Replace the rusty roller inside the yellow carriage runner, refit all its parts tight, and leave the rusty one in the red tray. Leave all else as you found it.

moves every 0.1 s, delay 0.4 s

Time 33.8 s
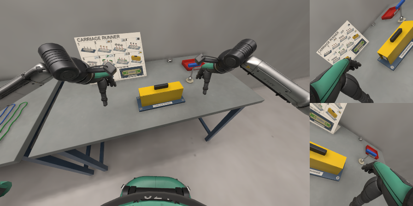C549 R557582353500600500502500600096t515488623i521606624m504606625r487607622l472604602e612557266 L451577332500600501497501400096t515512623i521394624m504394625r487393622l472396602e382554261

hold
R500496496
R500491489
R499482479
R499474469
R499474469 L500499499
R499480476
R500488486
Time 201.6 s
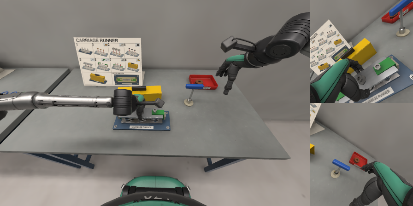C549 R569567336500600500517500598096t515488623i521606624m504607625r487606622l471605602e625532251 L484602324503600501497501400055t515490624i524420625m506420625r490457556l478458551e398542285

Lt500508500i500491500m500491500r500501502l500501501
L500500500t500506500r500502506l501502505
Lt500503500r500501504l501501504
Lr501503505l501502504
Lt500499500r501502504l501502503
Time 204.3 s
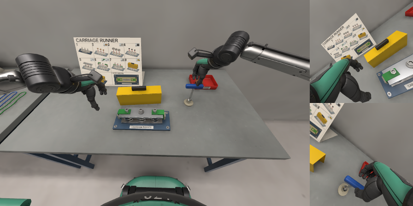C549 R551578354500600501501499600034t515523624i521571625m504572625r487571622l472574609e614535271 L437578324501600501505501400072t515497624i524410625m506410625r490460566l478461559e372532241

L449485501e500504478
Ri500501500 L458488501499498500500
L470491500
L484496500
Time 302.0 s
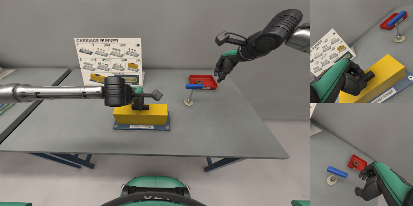C549 R569567346500600500518500598030t515525625i520570626m504569625r487570621l472571609e622528258 L484591324504600504490504401009t516467624i521443626m503443625r488444621l472447609e395537284

L500497500
L500496500
hold
hold
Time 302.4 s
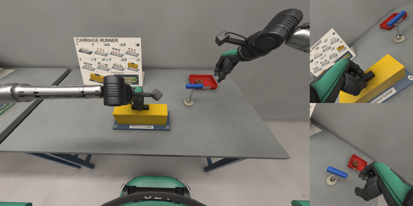C549 R569567346500600500518500598030t515525625i520570626m504569625r487570621l472571609e622528257 L484590324503600502490503401009t516467624i522442626m503443625r488443622l473447609e395537283

L500497500t502475491i499514495m501507497r500503499
Lt500501500i500501500m500501500r500501500
Li500499500m500499500r500499500l500499500
Lt500501500i500498500m500498500r500498500l500498500
Lt500500499i500498499m500498499r500497500l500497500
Lt500501499i500497499m500497499r500497500l500496500
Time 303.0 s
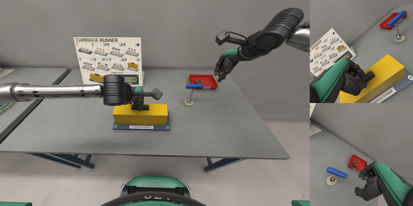C550 R569567346500600500518500598030t515525625i520570626m504569625r487570621l472571609e622527257 L484590324503600502490503401011t516468624i522442626m504442626r488443622l473447609e395537283

Lt500506500i500492500m500492500r500491500l499488500
Lt499510500i499489500m500488500r500490499l498484501
Lt499507500r500490500l500486500
Lr500494500l501491500
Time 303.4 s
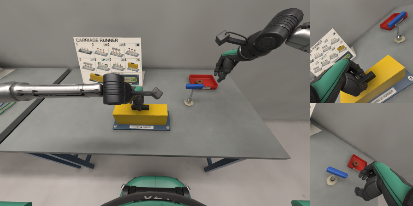C549 R569567346500600500518500598030t515525625i520570626m504569625r487570621l472571609e622528257 L484589324503600503490503400015t516470624i522439625m503440625r488440622l473444609e395536283

hold
Lt500499500
L500495500l500499500
L500486500
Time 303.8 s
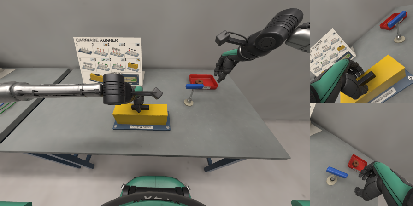C549 R569567346500600500518500598030t515525625i520570626m504569625r487570621l472571609e622528257 L484589324503600502491503400035t515478624i521429625m503429625r488429622l472428609e395536283

L498477500
L496471499e495485496
L485470498
L467474498
L454478497
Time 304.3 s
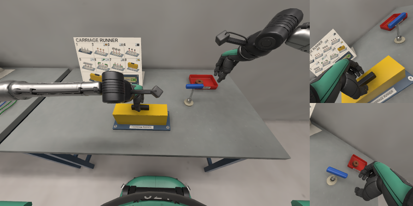C549 R569567346500600500518500598030t515525625i520570626m504569625r487570621l472571609e622528257 L484586324503600502491503400034t515478624i521428625m503428625r488428622l473426609e395534283

L449478496
L455481496
L467485498
L481491499
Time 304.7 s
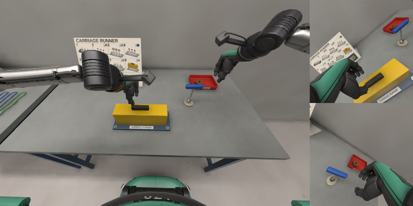C549 R569567346500600500518500598030t515525625i520570626m504569625r487570621l472571609e622528257 L474574323503600503491503400034t515477624i521428625m503428625r488428622l473426609e385530272

L493496500
hold
L500500500
hold
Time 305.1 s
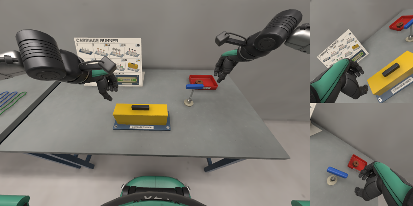C549 R569567346500600500518500598030t515525625i520570626m504569625r487570621l472571609e622528258 L457567322503600503490503401034t515477624i521428625m503428625r488428622l473426609e377530257

hold
hold
hold
hold
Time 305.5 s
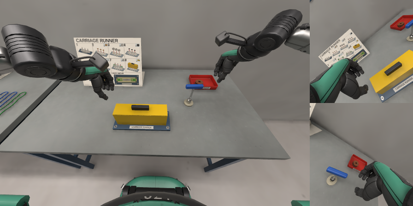C549 R569567346500600500518500598030t515525625i520570626m504569625r487570621l472571609e622528257 L456567322503600502490503400034t515477624i521428625m503428625r488428622l473426609e377529256

hold
hold
hold
hold
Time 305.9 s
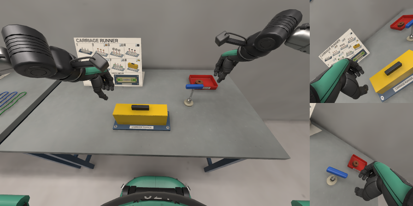C549 R569567346500600500518500598030t515525625i520570626m504569625r487570621l472571609e622528257 L456567322503600502490503400034t515477624i521428625m503428625r488428622l473426609e377529256

hold
hold
hold
hold
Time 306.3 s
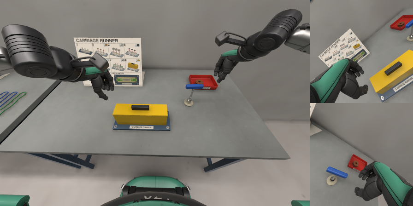C549 R569567346500600500518500598030t515525625i520570626m504569625r487570621l472571609e622528257 L456567322503600502490503400034t515477624i521428625m503428625r488428622l473426609e377529256

done
